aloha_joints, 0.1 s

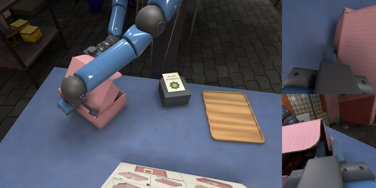R joints -30 -20 92 -112 -33 118, 475 -114 118, 100 0 -8, 0 -100 0, 24. L joints -14 38 38 28 -72 -84, 616 -17 54, -1 -46 -89, -100 0 1, 0. Torso joints 741. Base. Camera 770 443 638, -52 -37 -77, -60 80 2
[-0.236, 0.665, 0.669, 0.497, -1.260, -1.473, 0.00, -0.528, -0.350, 1.597, -1.955, -0.570, 2.062, 0.26, 0.741, 0.000, 0.000, 0.000]

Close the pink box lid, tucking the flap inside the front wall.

[-0.235, 0.658, 0.678, 0.500, -1.257, -1.474, 0.00, -0.532, -0.364, 1.607, -1.967, -0.567, 2.074, 0.26, 0.741, 0.000, 0.000, 0.000]
